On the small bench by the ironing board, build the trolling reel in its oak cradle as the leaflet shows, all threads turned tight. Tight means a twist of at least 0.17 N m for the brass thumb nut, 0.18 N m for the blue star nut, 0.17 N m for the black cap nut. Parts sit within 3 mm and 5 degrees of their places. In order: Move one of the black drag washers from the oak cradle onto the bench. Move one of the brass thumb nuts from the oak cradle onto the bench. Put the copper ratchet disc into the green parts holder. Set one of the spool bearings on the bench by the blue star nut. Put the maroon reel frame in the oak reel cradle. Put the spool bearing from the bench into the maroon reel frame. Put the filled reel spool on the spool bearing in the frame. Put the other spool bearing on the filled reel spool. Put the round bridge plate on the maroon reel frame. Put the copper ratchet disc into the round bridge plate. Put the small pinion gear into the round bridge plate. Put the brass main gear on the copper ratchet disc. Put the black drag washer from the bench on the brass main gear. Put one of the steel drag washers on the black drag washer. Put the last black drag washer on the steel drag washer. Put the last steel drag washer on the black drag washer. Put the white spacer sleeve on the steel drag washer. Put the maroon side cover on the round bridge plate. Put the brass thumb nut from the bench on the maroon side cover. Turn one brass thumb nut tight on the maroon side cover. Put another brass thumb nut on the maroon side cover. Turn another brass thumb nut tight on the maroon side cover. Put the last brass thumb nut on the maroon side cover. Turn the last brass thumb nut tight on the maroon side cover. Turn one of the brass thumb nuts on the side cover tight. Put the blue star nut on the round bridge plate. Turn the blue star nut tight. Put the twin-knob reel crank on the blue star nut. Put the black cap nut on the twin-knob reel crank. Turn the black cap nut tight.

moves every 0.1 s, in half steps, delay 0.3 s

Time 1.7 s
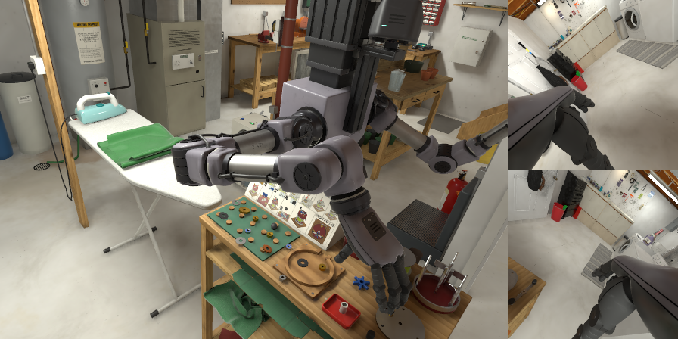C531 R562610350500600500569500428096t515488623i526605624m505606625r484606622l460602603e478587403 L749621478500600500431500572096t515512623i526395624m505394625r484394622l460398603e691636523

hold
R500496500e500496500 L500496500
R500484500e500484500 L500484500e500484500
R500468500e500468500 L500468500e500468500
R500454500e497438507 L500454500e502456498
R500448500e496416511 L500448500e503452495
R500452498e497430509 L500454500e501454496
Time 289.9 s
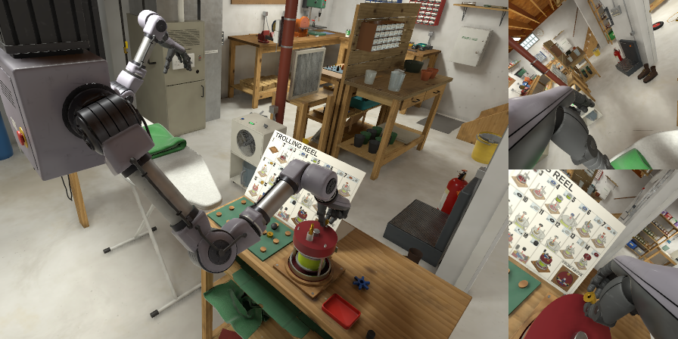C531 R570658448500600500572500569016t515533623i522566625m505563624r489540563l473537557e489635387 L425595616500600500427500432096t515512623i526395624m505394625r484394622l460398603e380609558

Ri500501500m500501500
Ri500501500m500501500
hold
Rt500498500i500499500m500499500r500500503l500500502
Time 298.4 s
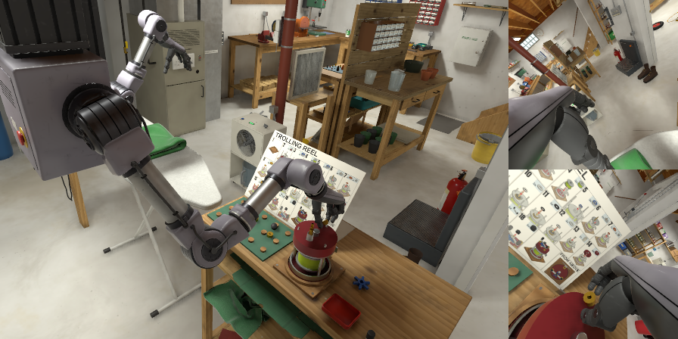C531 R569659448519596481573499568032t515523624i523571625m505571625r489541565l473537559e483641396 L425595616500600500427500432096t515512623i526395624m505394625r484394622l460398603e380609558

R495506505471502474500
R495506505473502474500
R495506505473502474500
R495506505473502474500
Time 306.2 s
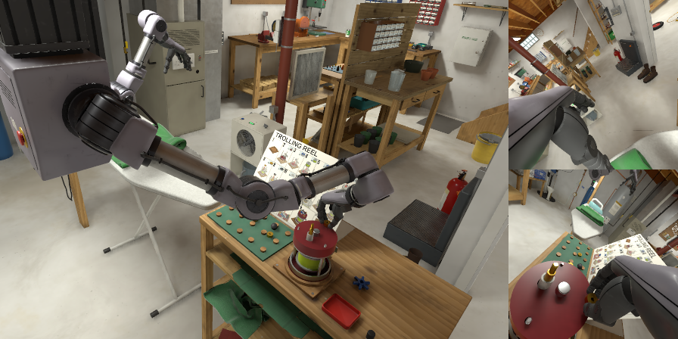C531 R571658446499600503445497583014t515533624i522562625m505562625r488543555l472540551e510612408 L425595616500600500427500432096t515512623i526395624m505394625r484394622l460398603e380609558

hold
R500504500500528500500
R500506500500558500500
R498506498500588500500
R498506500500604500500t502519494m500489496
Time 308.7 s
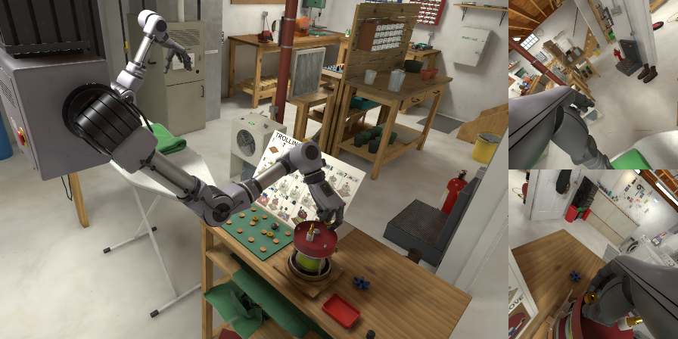C531 R570659447501600496569496428018t516531624i522565625m505563625r488543555l472540551e484635428 L425595616500600500427500432096t515512623i526395624m505394625r484394622l460398603e380609558

Rt500498500
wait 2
R500500502502472500500
R500500502502442502500
R500500498500416502500r500499502l500499502
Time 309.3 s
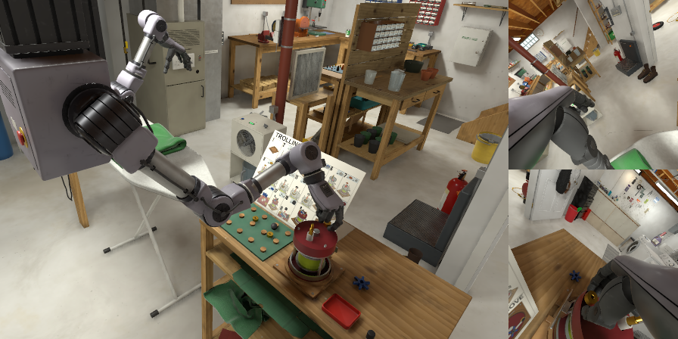C531 R570659447501600496569496428024t516528624i522567625m505566625r488543555l472540551e484636428 L425595616500600500427500432096t515512623i526395624m505394625r484394622l460398603e380609558

R500498498502396500500i500499500
R497500496502386500500r500499503l500499503
R498498498502386502500r500499505l500499504
R500498500502384502500r500499505l500499504
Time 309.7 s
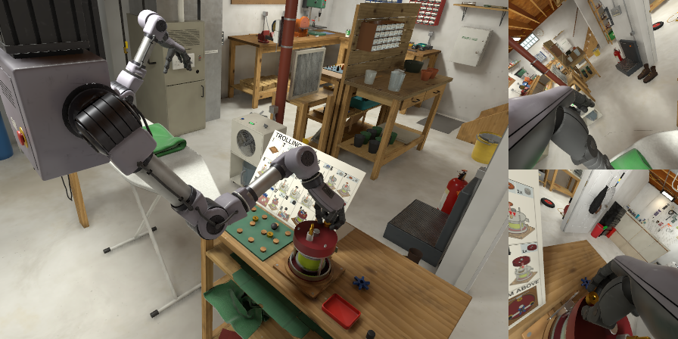C531 R570659447501600497594498465024t516527624i522567625m505566625r488543556l472540552e482640420 L425595616500600500427500432096t515512623i526395624m505394625r484394622l460398603e380609558

R500498498502384502500t499500500r500499505l500499504
R499498496503386504500i500501500r500499504
R502496498503384504500r500499503l500500502
R504496497503386504500l500500502
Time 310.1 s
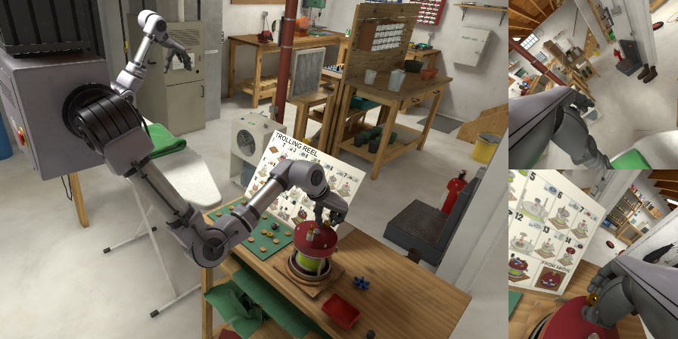C531 R570659447502600499589499545024t516527624i522566625m505566625r488541562l473538556e484640396 L425595616500600500427500432096t515512623i526395624m505394625r484394622l460398603e380609558

R504496497503386504500r500500501
R504496497500386502500r500500501
R502496498500386502500t500502500i500499500m500498500
R500498500500404502500t500501500i500499500m500499500
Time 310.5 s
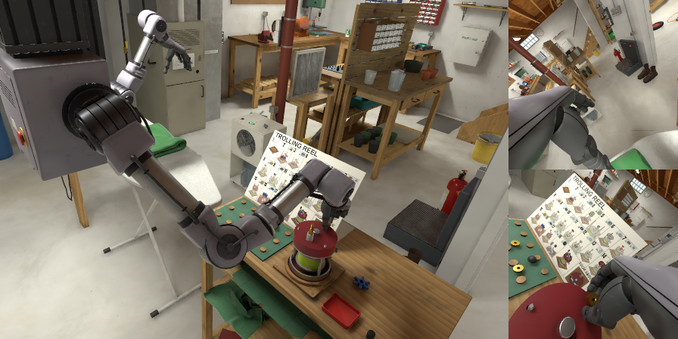C531 R570659447501600499528500596024t515527624i522567625m505566625r489540565l473538559e495629384 L425595616500600500427500432096t515512623i526395624m505394625r484394622l460398603e380609558

R500496502500430502500t501507498i500497499m500497499r500500499l500500499
R498498502498484502500t500501500i500499500m500499500r500499500l500499500
R498500500498538502500t500501500m500499500r500499500
R498504498498582502500t501510498i500496500m500496499r500500499l500500499
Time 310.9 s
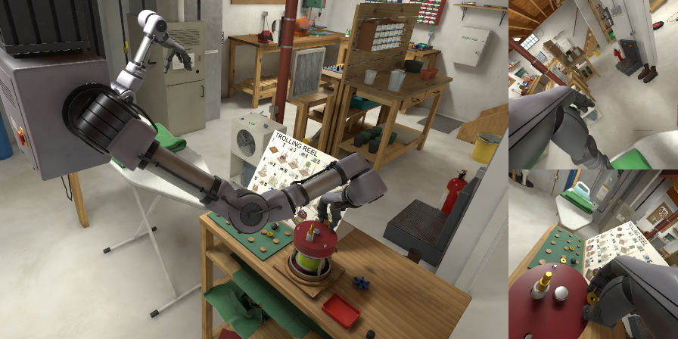C531 R571659446501600501457500590022t515528624i522566625m505565625r489540566l473538559e507617402 L425595616500600500427500432096t515512623i526395624m505394625r484394622l460398603e380610558

R498500500498602500500t502519495i499491498m500492497r500500497l500500497
R496500503500612500500t502517495
R497500505502614500500t501512497i499493498r500500497l500500498
R499500504502616500500t502509498i500495499m500495499r500500497l500500498
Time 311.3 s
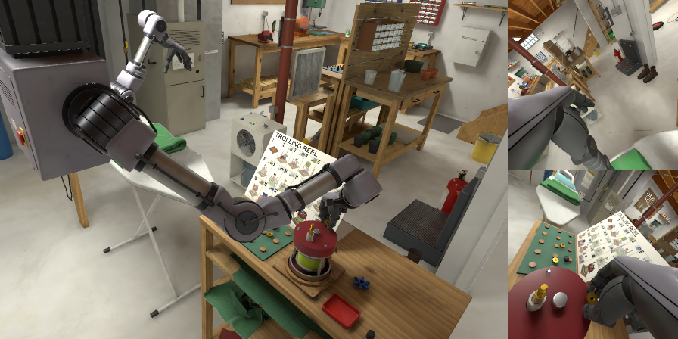C531 R571659446500600499487501599017t515531624i522564625m505563625r489540565l473537559e504620397 L425595616500600500427500432096t515512623i526395624m505394625r484394622l460398603e380609558

R501500506502616498500t502507498i500497499m500496499l500500498
R501500504502616498500t502506498i500498499m500497499r500500497l500500498
R501500504502616498500t502504499i500499500m500499500l500501498
R503500504500614498500t502503499i500499500r500501499
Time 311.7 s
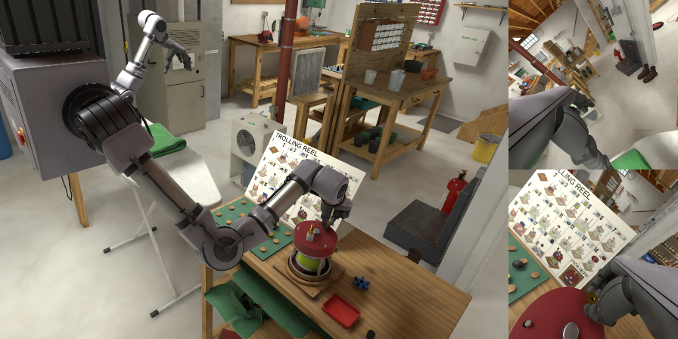C531 R570659446499600499564502577016t514532624i522563625m505562625r489540561l473537555e493631385 L425595616500600500427500432096t515512623i526395624m505394625r484394622l460398603e380609558

R503500504498614500500r500502500l500501500
R503500504498616500500i500500499r500501501
R502500502498614500500t501503500i500500499m500500499
R502498502496598499500t500501500i500501500m500500499r500499500
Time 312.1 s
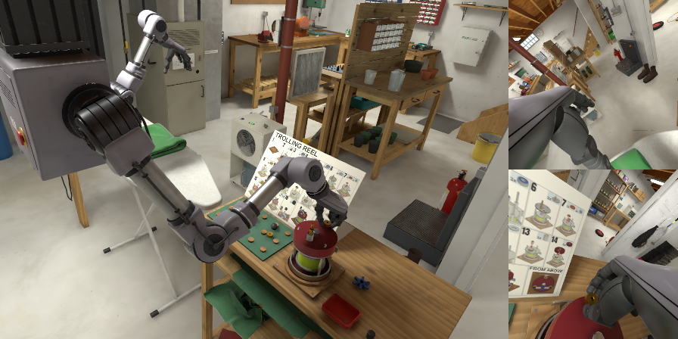C531 R571659447499600501600500506017t515530624i522563625m505562625r489540559l473538553e484641400 L425595616500600500427500432096t515512623i526395624m505394625r484394622l460398603e380609558

R502498502496574499500t500499500i500500501m500501500l500500499
R500498502498516500500i500501501
R498500502498462500500m500501500
R498502498498420500500t500499500i500502500
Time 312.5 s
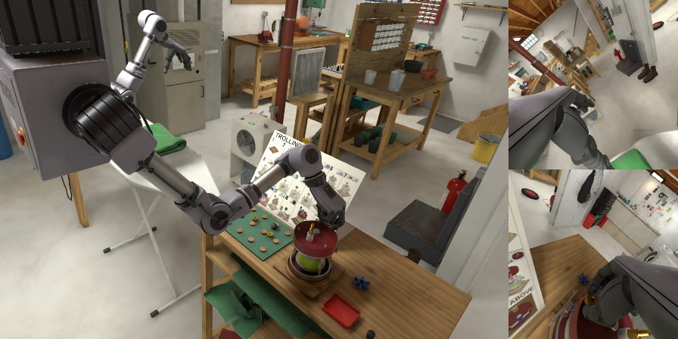C531 R571659447500600501578501438019t514529624i522564625m505563625r489541560l473539554e484638422 L425595616500600500427500432096t515512623i526395624m505394625r484394622l460398603e380610558

R498502498500398500500t500498500i500502500m500502500
R500498498502386500500
R498498500502382500500i500501500m500502500r500500502l500499502
R498498500502386500500r500500504l500499504
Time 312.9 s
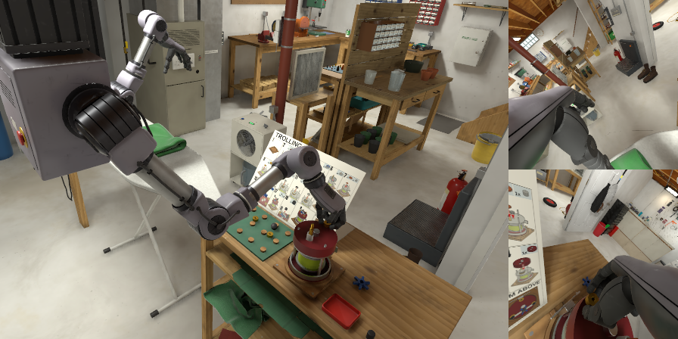C531 R571659447499600500593500464021t514529624i522565626m505565625r489540559l473538553e483639419 L425595616500600500427500432096t515512623i526395624m505394625r484394622l460398603e380609558

R498498498502386500500r500500505l500499505
R500498498502384502500r500500504l500500504
R500498498502386502500r500500503
R502498498502386502500l500500502
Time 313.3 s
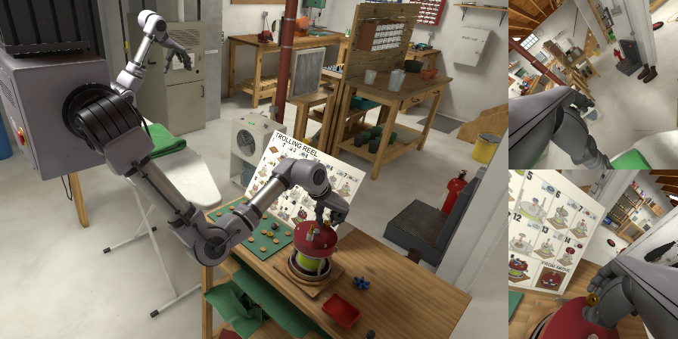C531 R570659447500600499589501545024t515527624i522566626m505567625r489540562l473537556e485639396 L425595616500600500427500432096t515512623i526395624m505394625r484394622l460398603e380609558

R501498496502384502500l500500501
R502496498503384504500
R502496498503390504500t501501500i500498500m500499500
R500498500502402502500t501500500i500499500m500500501
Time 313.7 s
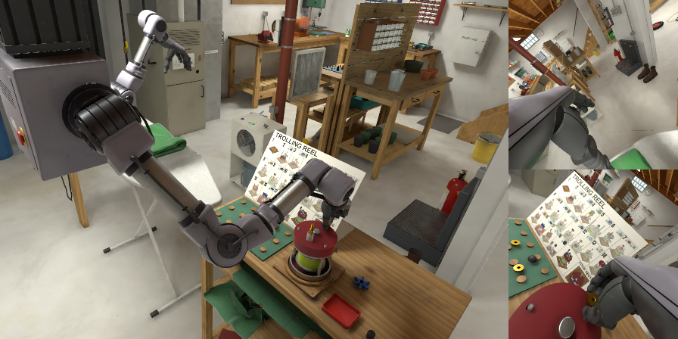C531 R570659447500600498527502596024t514527624i522566626m505567625r489540566l473537559e495629385 L425595616500600500427500432096t515512623i526395624m505394625r484394622l460398603e380609558

R498498502500430502500t501507499i500496499m500497499r500500499l500500499
R498498502498484502500t500501500i500498500m500499500r500500501l500500501
R500498500498538502500i500499500l500500501
R498502498498580500500t500509498i500496499m500496499r500500499l500500499
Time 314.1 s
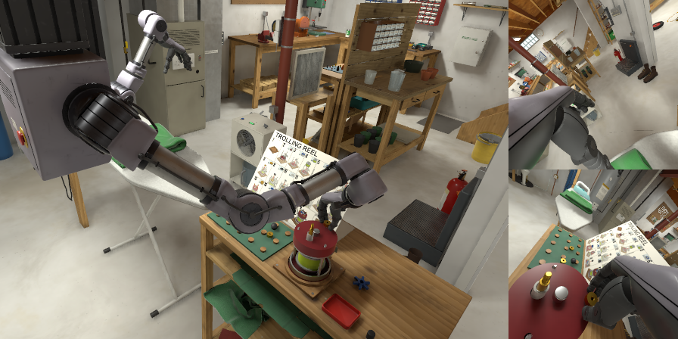C531 R571659446501600500456500590023t515528624i522565626m505566626r489540566l473537559e507617402 L425595616500600500427500432096t515512623i526395624m505394625r484394622l460398603e380610558

R498502500500604500500t501516495i499492497m500492497r500500497l500500497
R496500503502612500500
R499500504502616500500t502513496i499492498r500500497l500500497
R499500504502614500500t503512497i499493498r500500497
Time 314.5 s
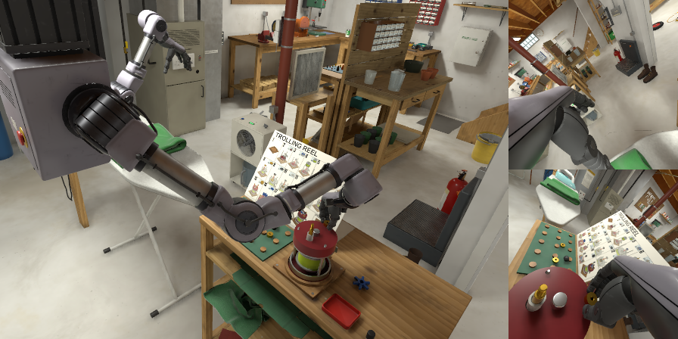C531 R571659446500600498487502599017t515531624i522563625m505563625r489540565l473538559e504620397 L425595616500600500427500432096t515512623i526395624m505394625r484394622l460398603e380609558

R501498504502618500500t503511497m500495499l500500498
R501498504502616498500t503511497i500495499m500496499r500500497l500500498
R503500504500616498500t503509498l500500498
R503500504500618498500t503508498i500496499m500497499r500501497l500501498
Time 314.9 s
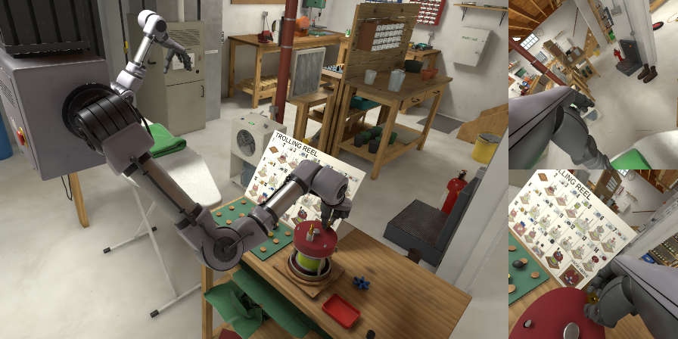C531 R570659447499600499563501577015t514532623i522562625m505562624r489540561l473538556e493631385 L425595616500600500427500432096t515512623i526395624m505394625r484394622l460398603e380609558

R502500502498614500500t502506498m500498499r500501497l500501498
R502500502498616500500t502506499i500498500m500499500
R502500502496614501500t501504499
R500498502496598499500t500502500i500499500m500499500r500500501
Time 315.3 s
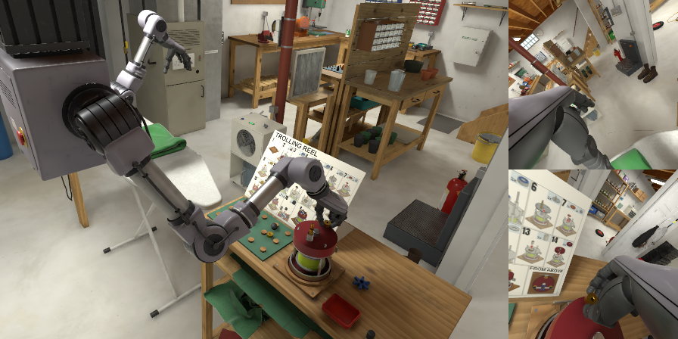C531 R571659447499600501600500506016t515531624i522562625m505562625r488541558l473538553e484641400 L425595616500600500427500432096t515512623i526395624m505394625r484394622l460398603e380609558

R500498502496576499500t500501500i500500499m500500499l500500501
R500500502498546500500t501500500i500501500m500501500
R500500502498518500500t501499500i500501500
Ri500501500m500501500
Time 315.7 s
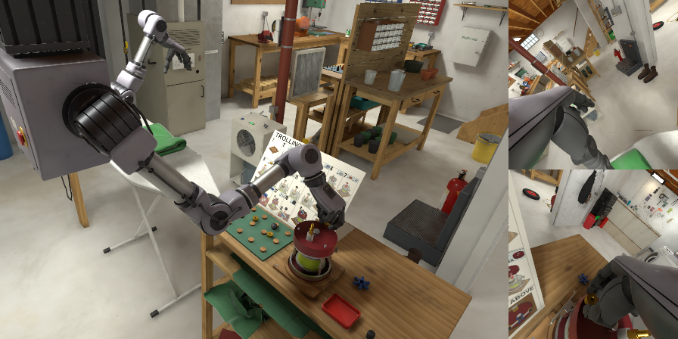C531 R571659447500600501578501438017t514530624i522562626m505562625r488541557l473538552e484638422 L425595616500600500427500432096t515512623i526395624m505394625r484394622l460398603e380610558

Rt500498500i500502500m500501500
hold
Rt500499500i500501500
R500500500500496500500i500501500m500501500r500499502l500499501
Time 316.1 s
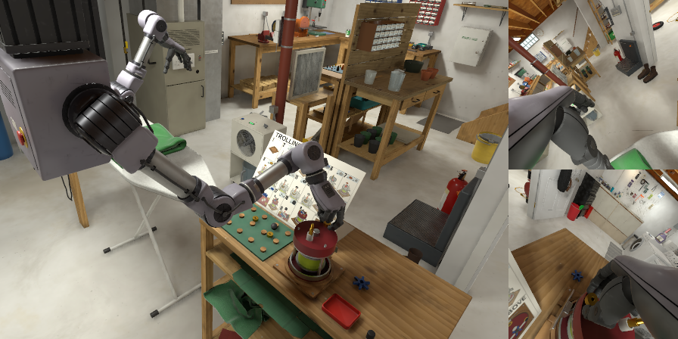C531 R571659447500600500569500428020t515529624i522564625m505564625r488541558l473538553e485635427 L425595616500600500427500432096t515512623i526395624m505394625r484394622l460398603e380609558

R500500500500472500500i500501500r500499505l500499503
R500500500500444500500m500501500r500499505l500499504
R498500498500416500500i500501500m500501500r500500504
R498500500502396500500t500499500r500500503l500500503
R498500498502388500500
